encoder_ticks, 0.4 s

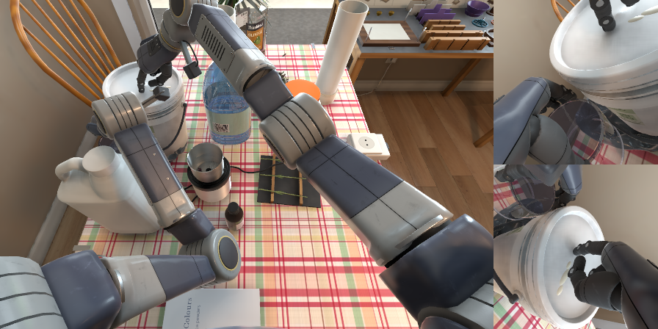R joints -28 82 -21 20 46 -68 -79, 628 216 251, 43 5 -90, -22 97 -4, 0, tips 33 78 94, 32 112 121, 5 40 64, -10 37 59, -22 37 55. L joints -46 38 62 109 -53 -79 13, 489 315 173, 7 12 -99, -65 -75 -14, 96, tips 9 8 123, 21 -101 126, 4 -104 127, -12 -103 123, -28 -99 105. Torso joints 561. Base. Head 0 57. Camera 102 1 658, 54 0 -84, 0 -100 0
1727,2986,1810,2278,2574,1278,1150,0,33,78,94,32,112,121,5,40,64,-10,37,59,-22,37,55,1521,2484,2749,3289,1449,1149,2195,96,9,8,123,21,-101,126,4,-104,127,-12,-103,123,-28,-99,105,561,0,0,2048,2049,2701

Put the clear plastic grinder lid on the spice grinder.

1721,2988,1799,2264,2561,1280,1150,0,34,78,95,34,107,123,5,40,64,-10,38,59,-22,37,55,1528,2488,2746,3291,1460,1144,2175,81,12,-28,125,19,-91,128,5,-84,127,-11,-92,125,-28,-100,105,560,0,0,2048,2047,2700
